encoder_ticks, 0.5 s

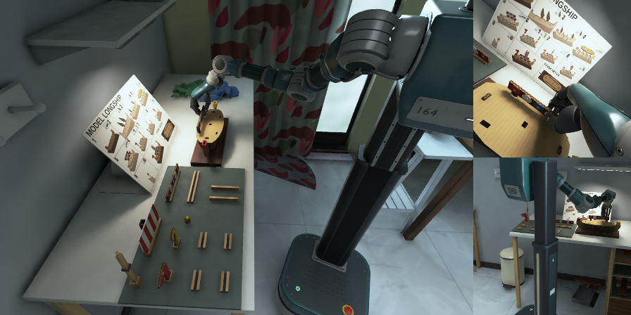R joints -46 21 95 70 65 -64 -32, -130 -707 129, 3 6 -100, 44 -90 -4, 1, tips 17 42 123, 22 59 124, 5 57 121, -12 67 121, -28 69 109. Torso joints 796. Base. Camera 653 -196 695, -68 -30 -67, -41 91 1
1521,2289,3125,2840,2783,1315,1686,1,17,42,123,22,59,124,5,57,121,-12,67,121,-28,69,109,796,0,0,2048

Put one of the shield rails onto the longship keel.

1525,2281,3140,2833,2808,1315,1663,0,18,58,116,21,50,120,4,51,119,-12,67,121,-28,69,110,796,0,0,2048
